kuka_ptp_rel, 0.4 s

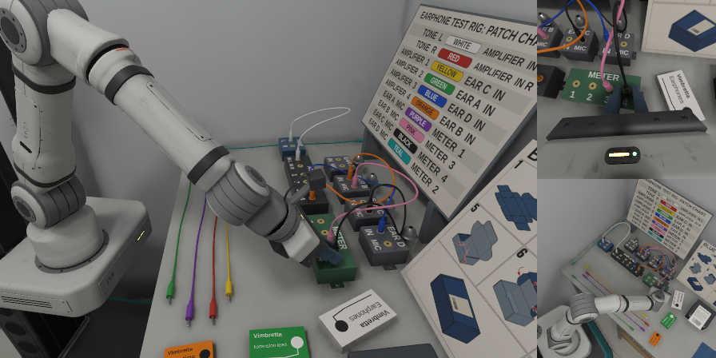R joints 18 23 106 64 33 -96, 677 -88 857, 63 31 -71, 46 -89 2, 20. Torso joints 293. Camera 640 -533 1281, -14 84 -53, 99 15 -1

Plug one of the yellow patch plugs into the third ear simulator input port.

PTP_REL {A1 1.15, A2 -2.00, A3 -0.81, A4 -7.48, A5 3.26, A6 5.69}
